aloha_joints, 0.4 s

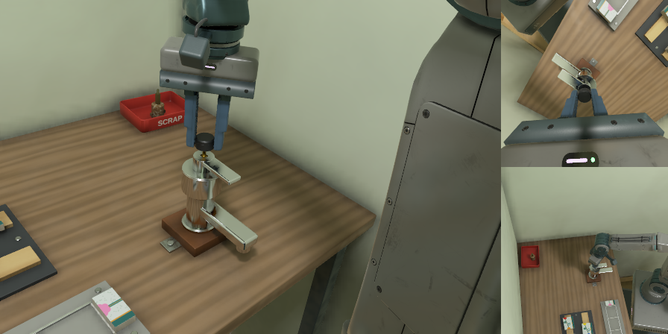R joints 16 -2 15 111 0 71 -151, 431 -1 164, 1 0 -100, 50 87 0, 25. Torso joints 393. Camera -28 205 452, 72 -44 -54, -45 -88 12
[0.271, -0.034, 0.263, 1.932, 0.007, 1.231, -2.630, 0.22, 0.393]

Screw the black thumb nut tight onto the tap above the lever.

[0.271, -0.032, 0.263, 1.941, 0.006, 1.220, -2.627, 0.00, 0.393]
